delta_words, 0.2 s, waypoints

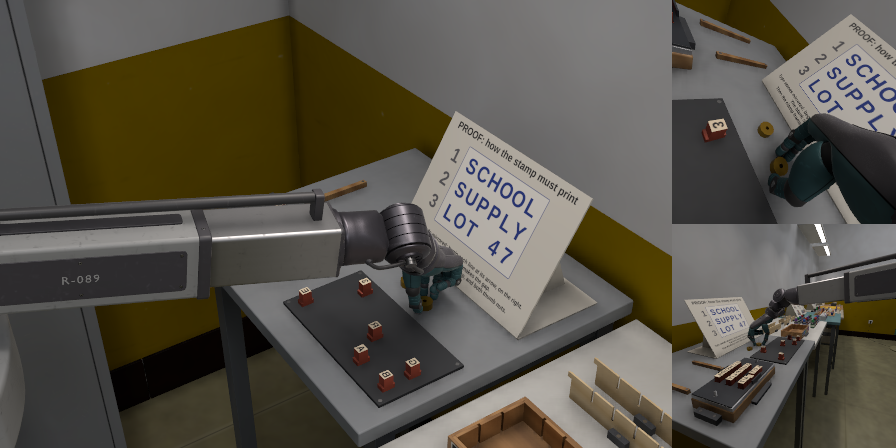R 104 947 1179, 0 100 1, 47 -1 88, 26, tips 15 27 122, 23 68 123, 6 69 123, -9 31 78, -18 32 70. Base. Camera 963, -2 56 83, 100 4 0

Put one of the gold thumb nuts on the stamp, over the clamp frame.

R left 1 away 1 cw 1 close 22t501514496i500491499m500492498r500500497l501500498 B500500500
